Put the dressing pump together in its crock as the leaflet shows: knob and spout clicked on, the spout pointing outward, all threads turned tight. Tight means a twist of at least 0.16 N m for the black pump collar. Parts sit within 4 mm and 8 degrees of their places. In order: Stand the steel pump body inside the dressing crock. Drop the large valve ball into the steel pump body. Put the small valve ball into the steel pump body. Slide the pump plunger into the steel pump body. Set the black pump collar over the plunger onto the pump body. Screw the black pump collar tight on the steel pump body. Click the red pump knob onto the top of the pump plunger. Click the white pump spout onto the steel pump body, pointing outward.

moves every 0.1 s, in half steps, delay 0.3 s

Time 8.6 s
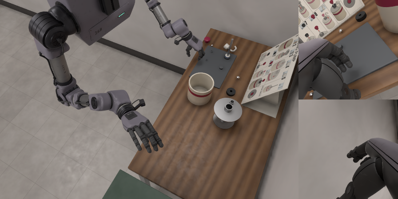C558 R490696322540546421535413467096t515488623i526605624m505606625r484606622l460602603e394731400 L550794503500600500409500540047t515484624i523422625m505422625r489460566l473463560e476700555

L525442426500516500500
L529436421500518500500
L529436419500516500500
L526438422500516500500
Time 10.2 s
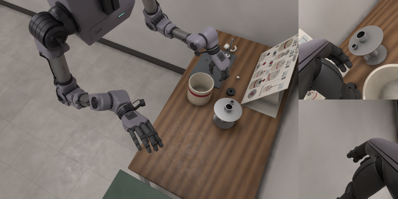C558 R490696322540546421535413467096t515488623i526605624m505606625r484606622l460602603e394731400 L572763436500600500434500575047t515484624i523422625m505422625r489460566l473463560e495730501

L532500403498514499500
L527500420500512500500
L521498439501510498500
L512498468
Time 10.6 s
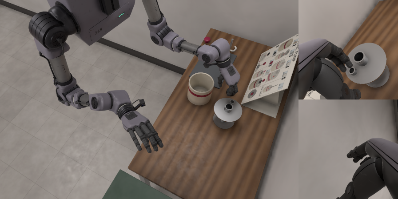C558 R490696322540546421535413467096t515488623i526605624m505606625r484606622l460602603e394731400 L579763415500600500444500583047t515484624i523422625m505422625r489460566l473463560e503728478

hold
hold
hold
hold
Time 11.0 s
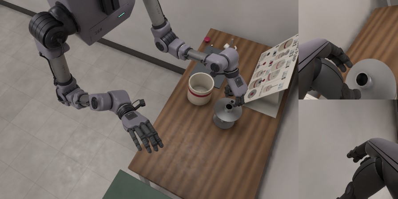C558 R490696322540546421535413467096t515488623i526605624m505606625r484606622l460602603e394731400 L583763404500600500448500586047t515484624i523422625m505422625r489460566l473463560e506726470

hold
hold
L502502501
hold
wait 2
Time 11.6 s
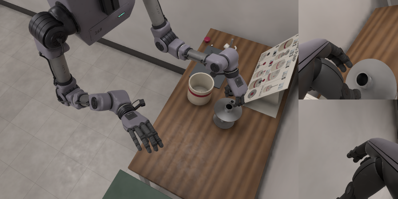C558 R490696322540546421535413467096t515488623i526605624m505606625r484606622l460602603e394731400 L583763404500600500448500586047t515484624i523422625m505422625r489460566l473463560e506726470

L497514495
L494528492
L491536489499502502500
L493536489
L496534492
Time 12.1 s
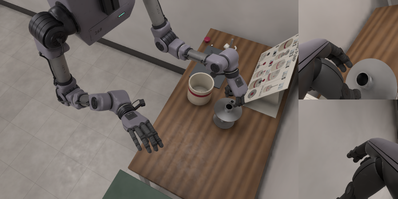C558 R490696322540546421535413467096t515488623i526605624m505606625r484606622l460602603e394731400 L583765403500600500448500586047t515484624i523422625m505422625r489460566l473463560e505726470

L499532497
L500532500
L500528500
L500518500
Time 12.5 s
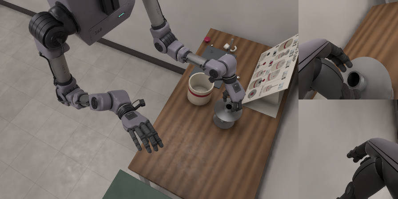C558 R490696322540546421535413467096t515488623i526605624m505606625r484606622l460602603e394731400 L582772402500600500449500586047t515484624i523422625m505422625r489460566l473463560e505726469

hold
hold
hold
L500502500t500495500i500503500m500504500
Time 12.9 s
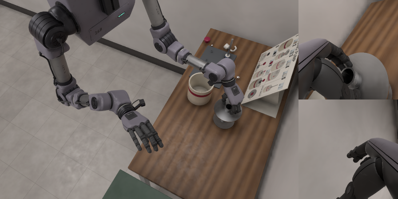C558 R490696322540546421535413467096t515488623i526605624m505606625r484606622l460602603e394731400 L581777402500600500449500586047t515484624i523422625m505422625r489460566l473463560e505726469

L500504500500498500500t500494500i500505500m500505500
Lt500494500m500505500
Lt500496500i500505500m500505500
Lt500496500i500505500m500505500
Lt500496500i500505500m500500499
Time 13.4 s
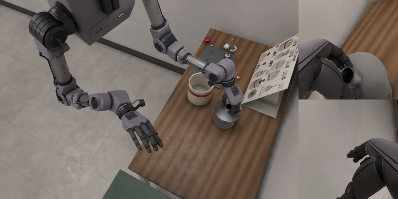C558 R490696322540546421535413467096t515488623i526605624m505606625r484606622l460602603e394731400 L582778402500600500448500586038t515479624i523426625m505426625r489460566l473463560e504726468

Lt500499500i500501500m500501500
Lt501481495i499509498m500510497r500500498l500500499
Lt504463485i498519494m500520493r500500497l500500497
Lt505458480i498523492m500522490r500500497
Lt505458480i498524492m500524490r500500497l500500497
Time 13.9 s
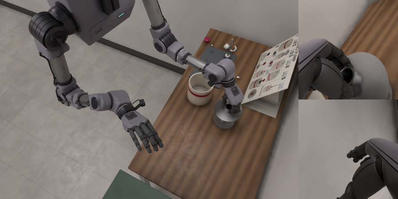C558 R490696322540546421535413467096t515488623i526605624m505606625r484606622l460602603e394731400 L582778401500600500448500586032t515476624i523429626m505429625r489460566l473463559e504726468

Lt505458480r500500497l500500498
L500494500t505457479i498525492m500525490r500500497l500500498
L499470504501506498500t505456478i498525491m500525489r500500497l500500498
L496442507501512498500t506454475i498526490m500526488r500499497l500499498
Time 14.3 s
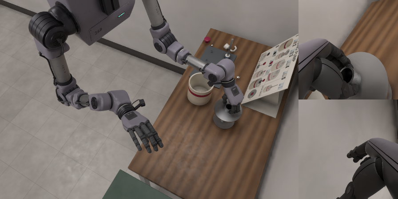C558 R490696322540546421535413467096t515488623i526605624m505606625r484606622l460602603e394731400 L581778402500600500448500586029t515474624i522431625m505430625r489460561l473463556e504726468

L490416518500526500500t507452474i498526490m500527487l500499498
L483398528500540500500r500499498l500499498
L476392537500550500500r500499498
L474394536500552500500
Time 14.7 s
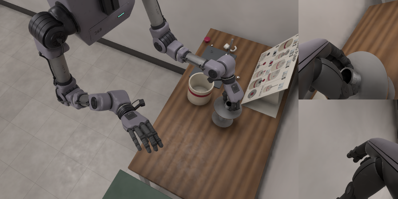C558 R489696322540546421535413467096t515488623i526605624m505606625r484606622l460602603e394731400 L580768403500600500457500590029t514474624i522431625m505430626r488459558l473462553e505727471

L474392536499554502500r500499499l500499499
L474394538501554503500
L472398544501554503500
L466412550499554502500
